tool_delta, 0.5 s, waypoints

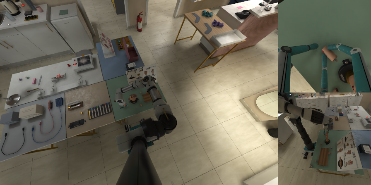R -197 1201 325, 3 100 -2, 60 0 80, 26, tips 0 -27 199, 14 7 200, -14 8 200. Base. Camera 1235, 0 92 40, 100 0 0

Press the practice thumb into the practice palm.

R501498507500498500485i491499497m509499498 B500500500
